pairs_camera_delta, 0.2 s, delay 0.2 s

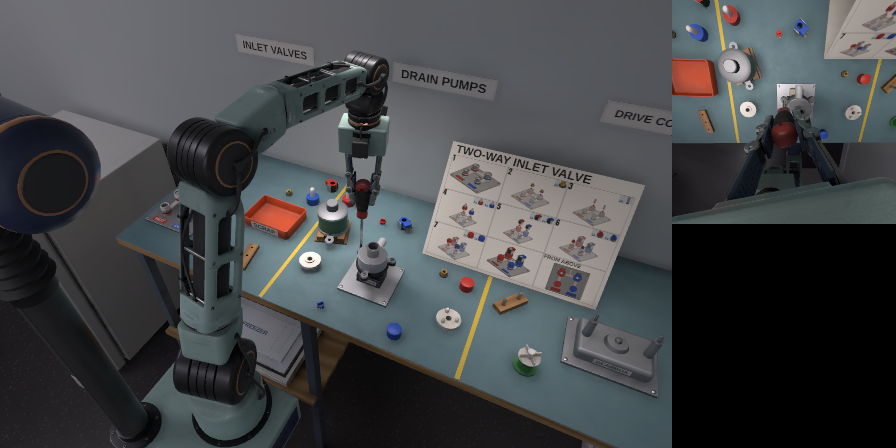R 60 -67 997, 3 74 67, 98 12 -17, 31. Base. Camera 868, -2 -74 -68

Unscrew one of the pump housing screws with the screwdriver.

position x=-2 y=+2 z=+2 rotation rx=-1.0 ry=-38.3 rz=-35.0 grip=-31 | base forward=+0 left=+0 turn_left=+0.0
